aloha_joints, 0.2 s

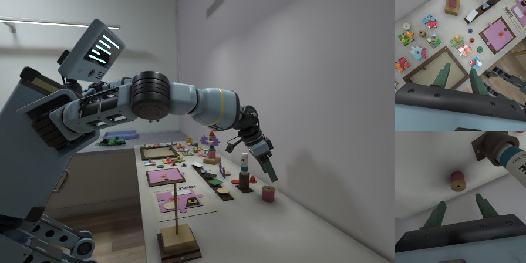R joints -31 131 39 64 102 -53 -138, 667 -554 95, 36 -23 -90, 52 85 -1, 70. L joints 154 46 -108 106 -64 63 -8, 526 146 225, 20 -40 -89, -90 -43 -1, 46. Torso joints 341. Base. Camera 105 -1024 359, 51 85 -17, 86 -52 -2
[2.687, 0.805, -1.879, 1.857, -1.116, 1.105, -0.146, 0.42, -0.541, 2.284, 0.680, 1.117, 1.781, -0.922, -2.406, 0.64, 0.341, 0.000, 0.000, 0.000]

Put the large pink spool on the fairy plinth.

[2.687, 0.805, -1.879, 1.857, -1.116, 1.106, -0.146, 0.42, -0.588, 2.254, 0.706, 1.121, 1.784, -0.845, -2.527, 0.55, 0.341, 0.000, 0.000, 0.000]
